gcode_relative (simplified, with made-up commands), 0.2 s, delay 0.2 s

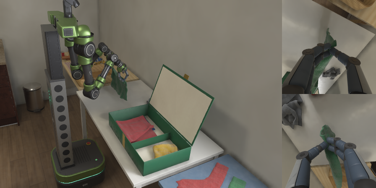R 448 -84 248, 12 0 -99, -98 15 -11, 0, tips 0 -11 143, 12 2 145, -12 3 145. L 449 207 262, 10 -1 -99, 95 30 10, 0, tips 0 10 144, 12 -3 147, -12 -3 146. Base. Camera -358 -1929 1185, 42 78 -47, 89 -45 5

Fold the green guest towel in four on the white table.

T1 G91 G1 X16.5 Y0.2 Z-14.3 A0.0 B1.1 C0.0 S0.0
T2 G91 G1 X15.8 Y-0.5 Z-14.4 A0.0 B1.0 C-0.1 S0.0
